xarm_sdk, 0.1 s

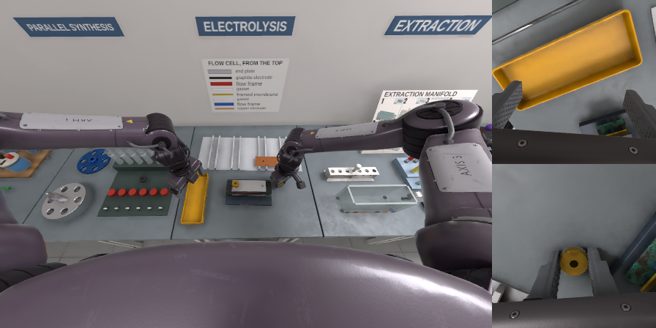R 455 -157 866, 0 0 -100, -55 84 0, 29. L 398 209 969, 0 0 -100, 89 -46 0, 110. Base. Head 0 57. Camera 126 1 1547, 54 0 -84, 0 -100 0
right.set_servo_cartesian([455.0, -156.7, 866.2, -179.9, -0.1, -146.8])
right.set_gripper_position(222)
left.set_servo_cartesian([398.1, 209.1, 969.2, -179.8, 0.0, 62.3])
left.set_gripper_position(850)
base.move(0.0, 0.0, 0.0)
head.move(0.1, 57.3)

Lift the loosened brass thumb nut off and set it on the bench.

right.set_servo_cartesian([455.0, -156.6, 866.5, -179.9, 0.0, -146.8])
right.set_gripper_position(354)
left.set_servo_cartesian([398.2, 209.3, 969.3, -179.8, 0.0, 62.3])
base.move(0.0, 0.1, 0.0)
head.move(0.1, 57.1)
